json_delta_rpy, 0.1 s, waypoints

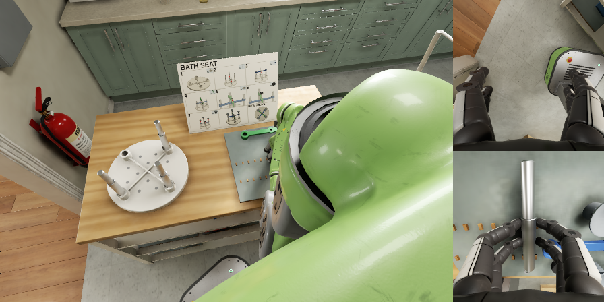R 308 -506 862, 0 0 -100, -48 -88 0, 20, tips 19 -17 147, 18 19 147, -18 19 147, -18 -18 146. L 173 460 736, 0 0 -100, 14 -99 0, 126, tips 18 74 147, 18 -74 147, -18 -74 147, -18 74 147. Base. Head -40 57. Camera 84 -45 1640, 41 -35 -84, -64 -76 0

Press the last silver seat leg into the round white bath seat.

{"right": {"position": {"x": 0.2, "y": 0.1, "z": 2.4}, "rotation": {"roll": 0.1, "pitch": 0.0, "yaw": 0.0}, "grip": 0.02, "thumb": {"thumb_x": 0.0, "thumb_y": 31.7, "thumb_z": -17.2}, "index": {"index_x": 0.0, "index_y": -45.2, "index_z": -29.1}, "middle": {"middle_x": 0.0, "middle_y": -43.5, "middle_z": -27.1}, "ring": {"ring_x": 0.0, "ring_y": 40.4, "ring_z": -25.3}}, "left": {"position": {"x": -0.3, "y": 0.7, "z": -0.3}}, "base": {"forward": 0.1, "left": 0.1, "turn_left": 0.0}, "head": {"pan": 0.2, "tilt": 0.0}}
